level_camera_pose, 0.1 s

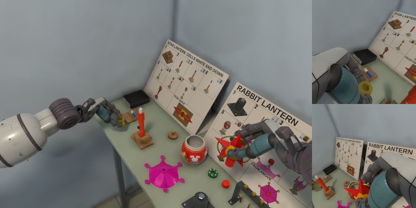R 217 498 458, -63 71 33, 46 0 89, 28, tips 22 32 153, 30 80 154, 6 80 154. L -157 688 783, 69 71 9, 13 0 -99, 18, tips 21 -31 153, 23 -84 155, 9 -55 80. Base. Camera 770, 0 61 79, 100 0 0
R554624364437571533546500589028t500500500i500500500m500500500 L461672446569571509513500401018t500500500i500500500m500500500 B500500500

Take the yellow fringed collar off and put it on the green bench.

R554624364437571533546500589013t502524493i500484495m500493497 L461680446570571509513500401003t502491498i501508498m500499499
